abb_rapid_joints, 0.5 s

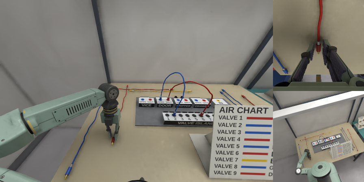R joints -87 110 84 127 63 92 -38, 525 135 36, -21 0 -98, -2 -100 0, 23. Torso joints 617. Base. Camera 244 3 514, 82 2 -57, 3 -100 0
MoveAbsJ [-87.1,109.6,84.3,126.5,63.3,92.5,-37.7], vmax, fine, tool0;
g_MoveTo 22.7;
Set_torso [617.2];
Set_base [0.0,0.0,0.0];

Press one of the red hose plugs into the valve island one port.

MoveAbsJ [-86.7,108.6,86.4,127.3,65.4,91.0,-38.1], vmax, fine, tool0;
Set_base [0.0,0.1,0.0];
